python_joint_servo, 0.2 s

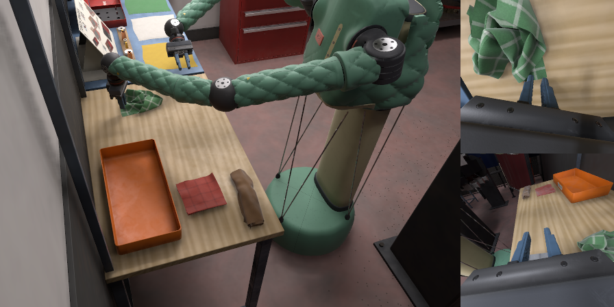R joints 55 73 -70 112 -35 51 -86, 649 -288 1006, 0 93 -36, 100 0 0, 28. L joints 78 -6 -86 44 81 -85 29, 935 -226 901, -6 -3 -100, 36 93 -5, 16. Torso joints 733. Base. Camera 966 1176 2011, -25 -65 -72, -95 31 5
right.servo_j([0.951, 1.282, -1.226, 1.958, -0.606, 0.885, -1.493])
right.gripper.move(0.028)
left.servo_j([1.354, -0.111, -1.494, 0.768, 1.408, -1.490, 0.502])
left.gripper.move(0.016)
torso.move(0.733)
base.move(0.000, 0.000, 0.000)

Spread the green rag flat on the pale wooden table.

right.servo_j([0.950, 1.282, -1.226, 1.957, -0.606, 0.884, -1.495])
left.servo_j([1.346, -0.096, -1.504, 0.787, 1.415, -1.466, 0.357])
torso.move(0.734)
